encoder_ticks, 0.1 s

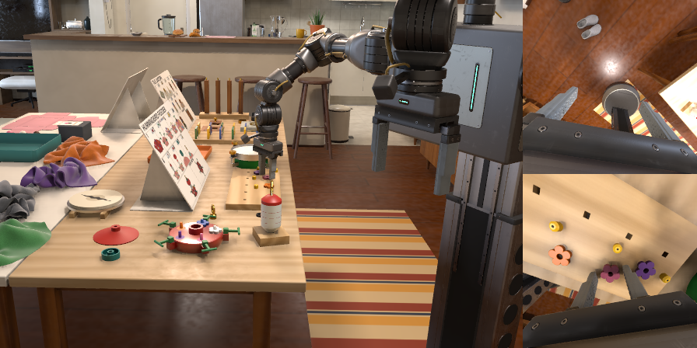R joints 90 107 -127 98 -53 -4 -107, 170 -667 40, 0 0 -100, 10 -100 0, 45. L joints 125 32 -113 96 -84 28 149, 544 295 369, 0 0 -100, 0 -100 0, 110. Torso joints 790. Base. Camera 1104 792 597, -50 -81 -31, -85 52 2
3068,3266,604,3158,1449,2003,835,45,3468,2418,763,3145,1087,2363,3747,110,790,0,0,2048

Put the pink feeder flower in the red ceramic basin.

3067,3260,589,3154,1465,2004,837,45,3468,2418,763,3146,1087,2363,3747,110,790,0,0,2048
